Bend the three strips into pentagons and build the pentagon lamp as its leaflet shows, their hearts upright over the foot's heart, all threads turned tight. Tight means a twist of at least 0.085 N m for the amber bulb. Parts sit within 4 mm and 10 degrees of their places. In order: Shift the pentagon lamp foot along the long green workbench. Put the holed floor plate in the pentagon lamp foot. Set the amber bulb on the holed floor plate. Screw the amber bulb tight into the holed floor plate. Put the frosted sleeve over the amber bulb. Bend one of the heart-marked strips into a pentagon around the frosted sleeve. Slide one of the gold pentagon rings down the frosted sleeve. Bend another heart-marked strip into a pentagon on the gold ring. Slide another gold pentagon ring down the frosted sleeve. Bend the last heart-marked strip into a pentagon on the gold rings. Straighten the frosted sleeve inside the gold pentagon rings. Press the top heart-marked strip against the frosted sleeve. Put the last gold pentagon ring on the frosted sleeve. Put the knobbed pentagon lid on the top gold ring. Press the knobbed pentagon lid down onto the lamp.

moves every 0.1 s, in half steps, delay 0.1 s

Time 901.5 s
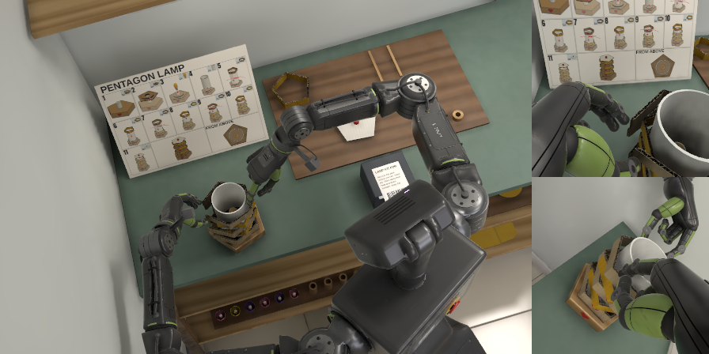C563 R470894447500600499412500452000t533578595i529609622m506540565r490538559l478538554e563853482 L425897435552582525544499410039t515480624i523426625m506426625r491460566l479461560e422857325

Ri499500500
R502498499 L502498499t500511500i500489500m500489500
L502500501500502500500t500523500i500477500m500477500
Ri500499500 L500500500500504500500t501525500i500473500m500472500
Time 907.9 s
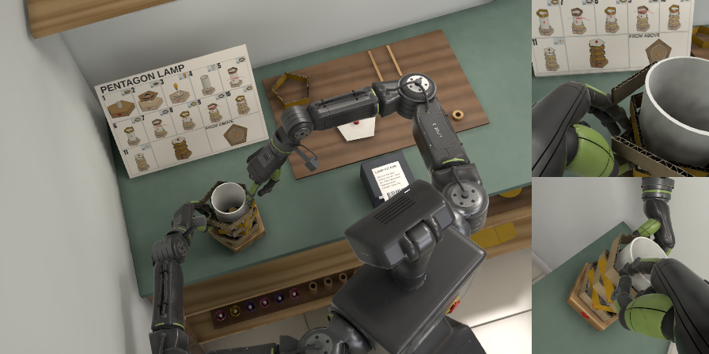C563 R470894447500600499412500452000t533578595i528610621m506540565r490538559l478538554e563853482 L430910436552581525543500410021t515470623i524433625m506434625r490460562l479461556e423862326

Lm500498500r500499499l500499499
Lt500503500r500499501l500500501
Ri501499500 Li500499500m500499500r500500502
R502498499 Lt500502500l501500502
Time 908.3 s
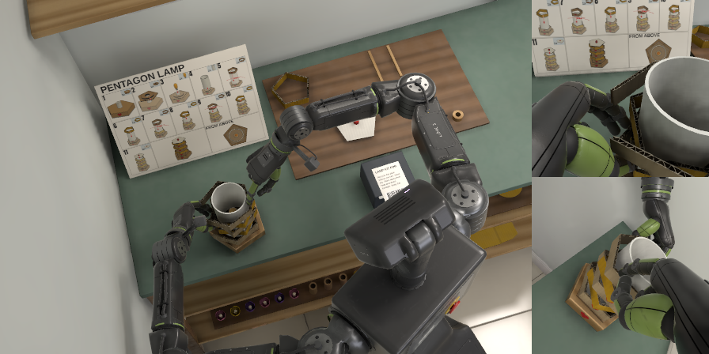C563 R470894447500600499412500452000t533578595i528610622m506540565r490538559l478538554e563853482 L430910436552581525543500410026t515473624i524432625m506432625r490459562l478460556e423862326

R504496499 Lr500501502
Ll501500501
hold
Ll500501501
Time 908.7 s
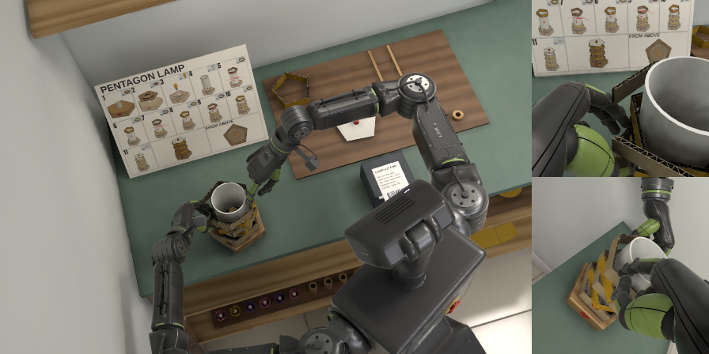C563 R470893447500600499412500452000t533578595i529609621m506540565r490538559l478538554e563852482 L430910436552581525543500410028t515474624i524431625m506431625r490460564l479460557e423862326

Ri499500500 Lr500500501
Ll500500501
hold
L504498499499498502500
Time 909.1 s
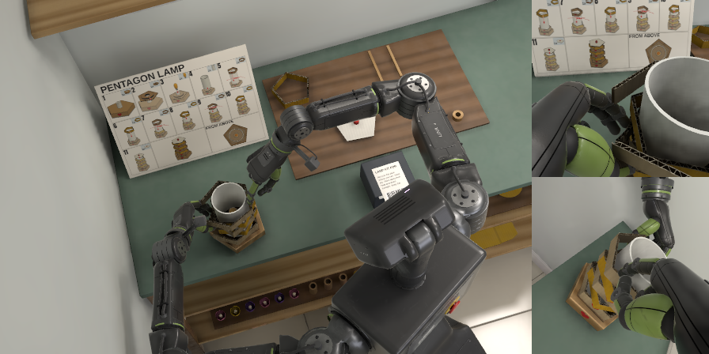C563 R470893447500600499412500452000t533578595i529610621m506540565r490538559l478538554e563852482 L430910436552581525543500410028t515474624i524431625m506431625r490460565l479461558e423862326

R502496501
L498498499t500501500m500499500
R502496499 L488498497t500502500i500498500m500498500r500500501
L481498492t500504500i500497500m500497500l500500501
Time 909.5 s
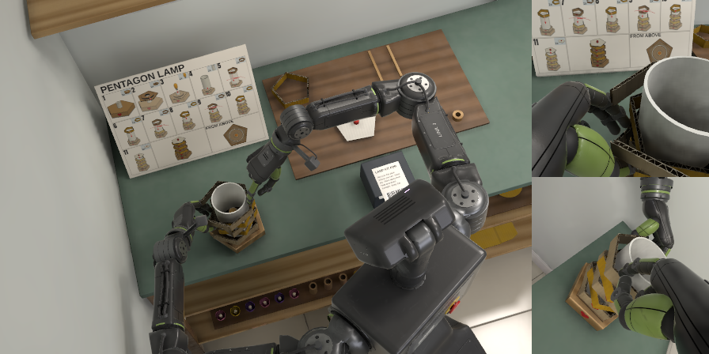C563 R470893447500600499412500452000t533578595i528610621m506540565r490538559l478538554e563852482 L429910436552582525544500410029t515475624i524431625m506431625r490460565l479461559e423862326

L476498491i500497500m500497500
L479496492499502502500t500512500i500488500m500488500
L489496495499504502500t500523500i500478500m500477500
L496494499500506500500t500525500i500475500m500475500
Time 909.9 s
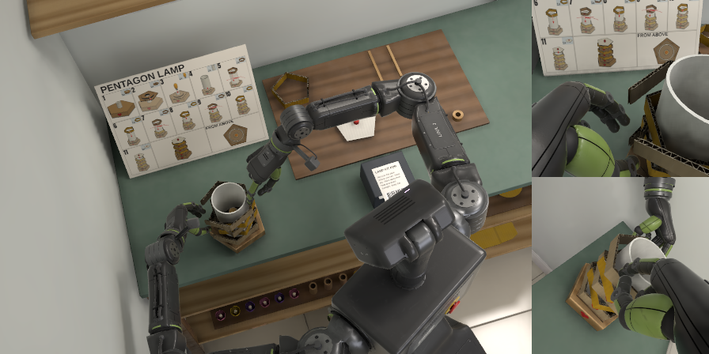C563 R470893447500600500412500452000t533578595i528610621m506540565r490538559l478538554e563852482 L424910435551582524542500409054t515487624i524418626m506418625r490460566l479461559e423863326

L498494499500506500500t500518500i500484500
L498494499500506500500i500493500
L501494498500506500500
L501492498500506500500
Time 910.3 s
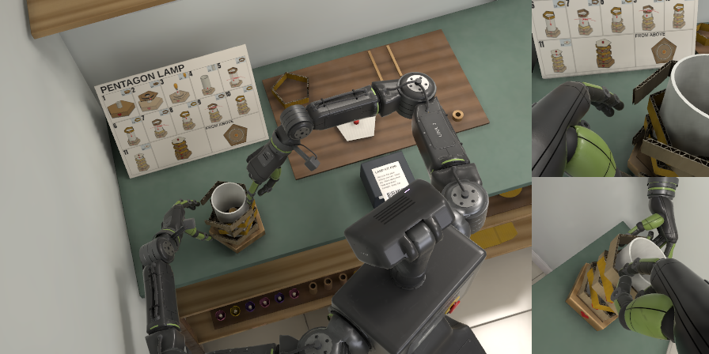C563 R470893447500600500412500452000t533578595i528610621m506540565r490538559l478538554e563852482 L423909434553582522539500408088t515505624i524402626m506402625r490460566l479461559e423863327

L499492498500506500500
L498494499500506500500
L498494499500506500500
L501492498499506502500
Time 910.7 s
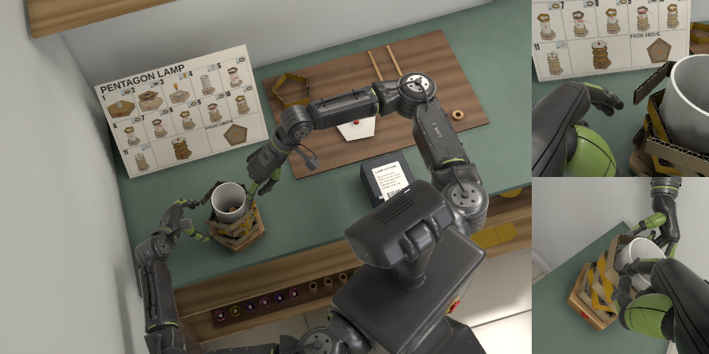C563 R470893447500600500412500452000t533578595i528610621m506540565r490538559l478538554e563852482 L423908434554582519534500406089t515505624i524402626m506401625r490460566l479461559e423864328

L501488498499506502500
L502478501500504500500
L506466502
L512460501
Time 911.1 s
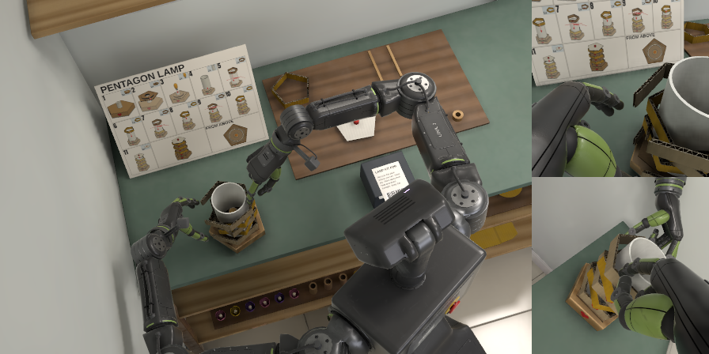C563 R470893447500600499412500452000t533578595i528610621m506540565r490538559l478538554e563852482 L423905434554582517531500405089t515505624i524402626m506401625r490460566l479461559e423862328

L514464502e496478499
L520472504
L526482505
L524490505
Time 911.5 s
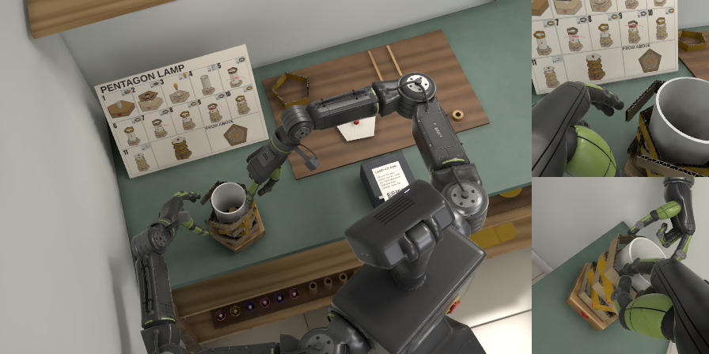C563 R470893447500600499412500452000t533578595i528610621m506540565r490538559l478538554e563852482 L426898435554582518531500405089t515505624i524402626m506401625r490460566l479461559e422858328

hold
hold
hold
L502500501t500497501m500502500
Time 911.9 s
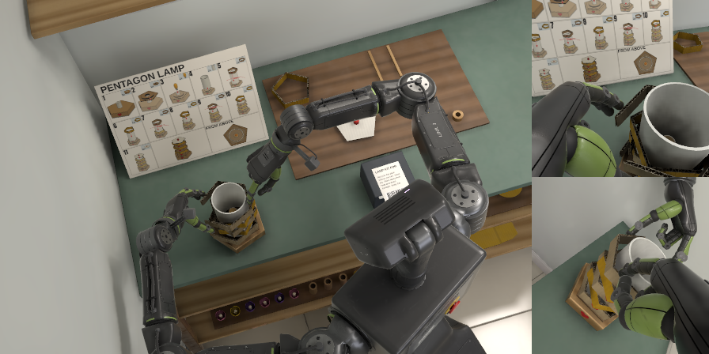C563 R470893447500600500412500452000t533578595i528610621m506540565r490538559l478538554e563852482 L428898435554582517531500405089t515505624i524402626m506401625r490460566l479461559e422858328

R502500499 L502500501502502499500t500492501i500503500m500504500r500500499l500500499
Lt500495500i500504500m500505500r499500500l501500500
L502498499500500500500t500498499i500504500m500505500
Lt500499499i500504500m500504500r500500501l500500501
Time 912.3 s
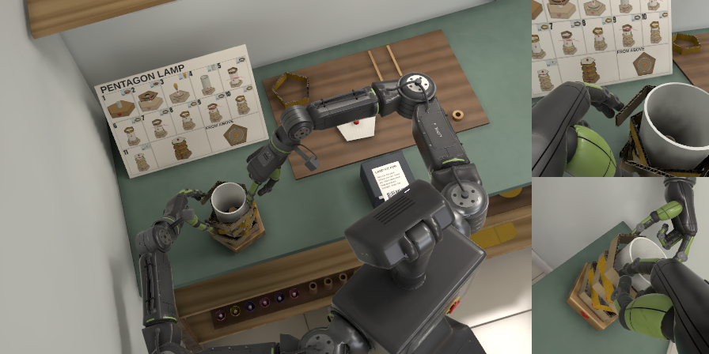C563 R470893447500600499412500452000t533578595i528610621m506540565r490538559l478538554e563852482 L428898436555582518530500405078t515499625i524406626m506406625r490460566l479461559e422859328

L502496499500498500500t500497500i500504500m500505500
L502494499t500495500i500504500m500505500
L502494499500498500500t500495500i500504500m500505500
L502494499t500496500i500504500m500504500
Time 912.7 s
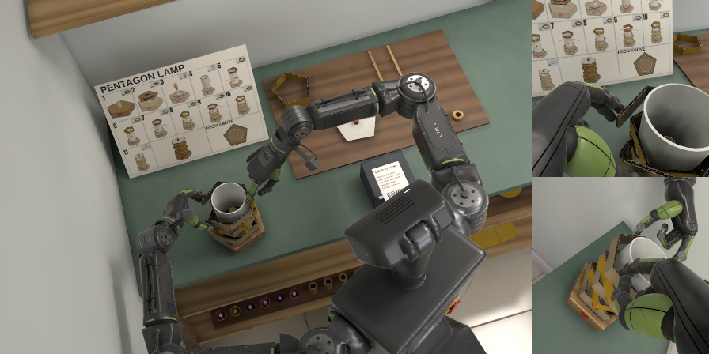C563 R470893447500600499412500452000t533578595i528610621m506540565r490538559l478538554e563852482 L428897436555582518532500405069t515495624i524410626m506412625r490460566l478461560e422858328

L502494499500498500500t500495500i500504500m500505500
Lt500495500i500504500
L504496499500498500500i500504500
L504496501i500501500m500502500
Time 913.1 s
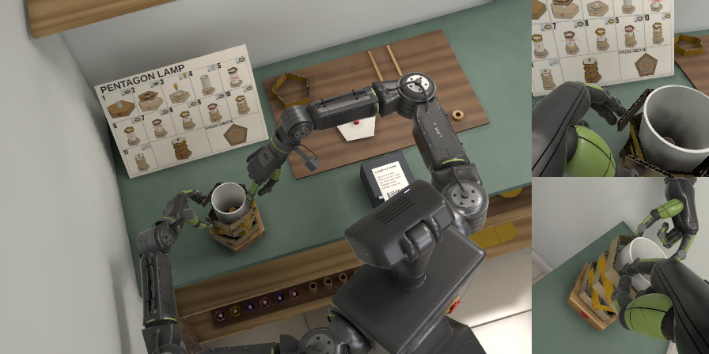C563 R470893447500600499412500452000t533578595i528610621m506540565r490538559l478538554e563852482 L428897436554582519533500406058t515490624i524416626m506417625r490460566l478461560e422858328

Lt500492500i500504500m500505500r500500498l500500498
Lt500497500i500501500m500502500r500500499l501500500
L502496499t500501500i500501500m500499500r499500500
Lr500500501l500500501
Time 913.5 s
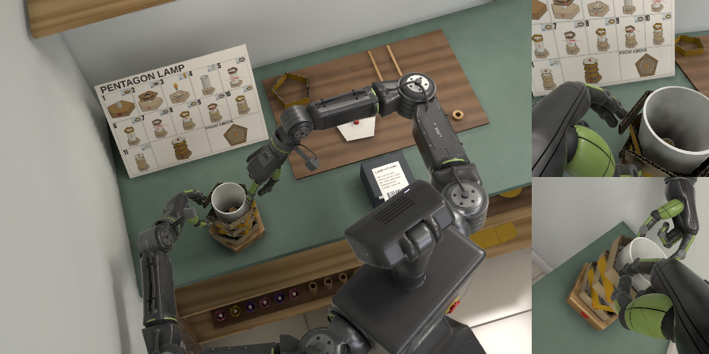C563 R470893447500600499412500452000t533578595i528610621m506540565r490538559l478538554e563852482 L428897436555582519533500406054t515487624i524418626m506419625r490460566l479461560e422858328

hold
R504496501
R509494505502502501500
R514496510
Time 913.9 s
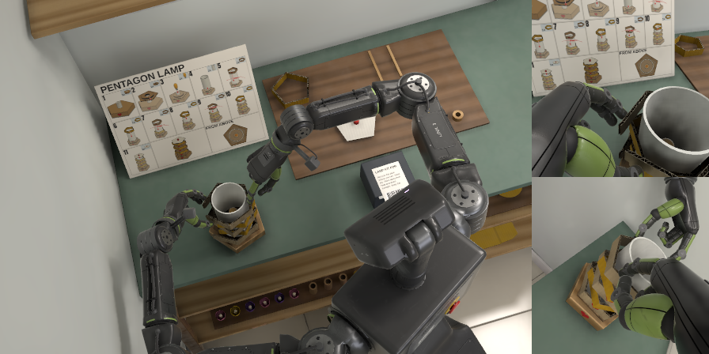C563 R471893448500600500412500453000t533578595i528610621m506540565r490538559l478538554e563852482 L428897436555582519533500406057t515489624i524418626m506418625r490460566l478461560e422858328

R514504515
R512514516
R506522516
R499520512
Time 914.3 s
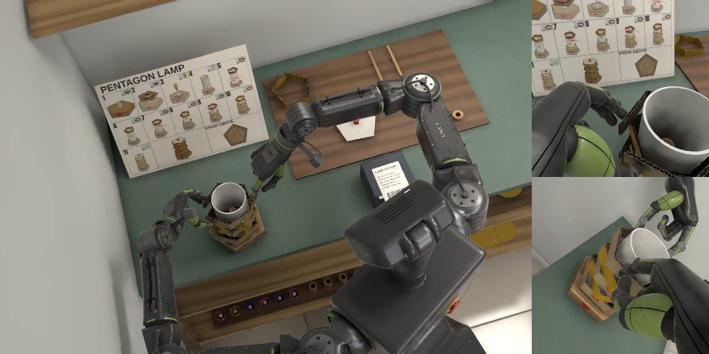C563 R473896451500600500412500453000t533578595i528610621m506540565r490538559l478538554e566854482 L428896436555582519533500406057t515489624i524417626m506418625r490460566l478461560e422858328

R494512505
R494504500 L502498499499498502500t500497500i500501500m500501500
R496500499 L502498499499496502500t501492500i500503500m500504500r500500499l501500499
R500498500 L502498499500496500500t500495500i500505500m500505500r499500500l501500500
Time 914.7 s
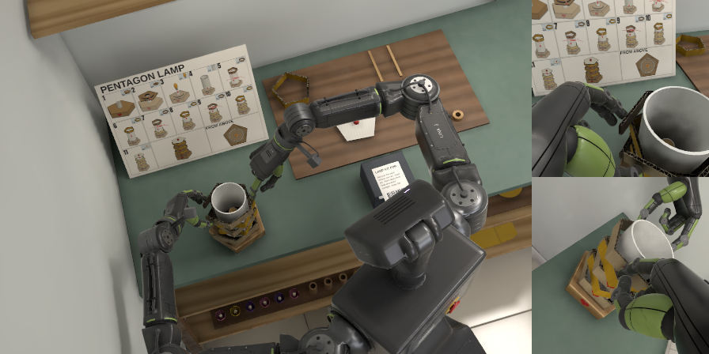C563 R471898452500600500412500453000t533578595i528609621m506540565r490538559l478538554e565855482 L428897436554582520535500406050t515485624i524419626m506420625r490460566l479461559e422858327

L504498499500496500500t500498500i500501500m500501500
R502498501 L504498499500494500500t500493499i500504499m500504499r500500499l500500499
L504498499t500499500i500501500m500501500r501500500l500501500
R500498500 L505500497500496500500t500494499i500504499m500504499r500500499l500500499
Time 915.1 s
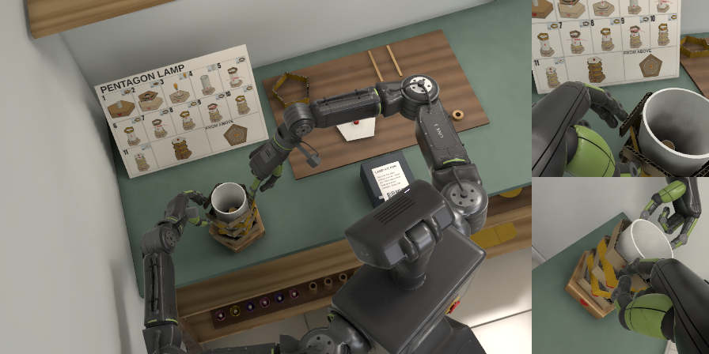C563 R471898452500600500412500453000t533578595i528609621m506540565r490538559l478538554e565855482 L429897436553582522537500407042t515480624i524423625m506423625r490460565l479461559e422857326

L507500498500494500500t500498500i500504500m500504500r500500501l500500501
L506498500499492502500t500497500i500505500
R502498501 L508498500500492500500t500498501i500504501m500504501
L508498500500494500500t500498500i500504500m500504500
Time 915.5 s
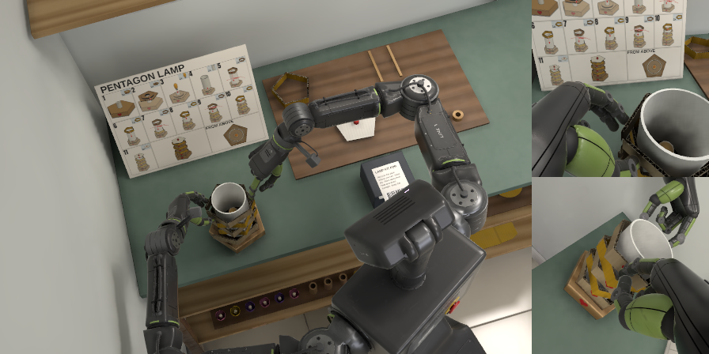C563 R471898453500600500412500453000t533578595i528609621m506540565r490538559l478538554e565855482 L430897436552582524542500409036t515478624i524427625m506427625r490460566l478461560e422856325

R502498501 Lt500498500i500501500m500501500
R504498501 L499498498
R508498502 L493498496t500501500i500498500m500498500
R520498502 L485498495t500504500i500498500m500498500
